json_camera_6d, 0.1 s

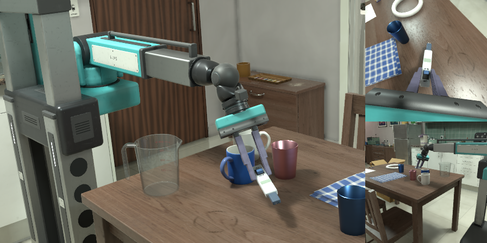R 198 132 1290, 32 93 -17, -95 32 -2, 29. Camera 610, -8 -95 -30
{"arm": {"position": [0.198, 0.132, 1.290], "rotation": [-0.040, -0.168, -0.985, -0.947, 0.320, -0.016], "gripper": 0.029}}

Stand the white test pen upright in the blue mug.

{"arm": {"position": [0.194, 0.106, 1.293], "rotation": [-0.177, -0.070, -0.982, -0.925, 0.353, 0.141], "gripper": 0.000}}
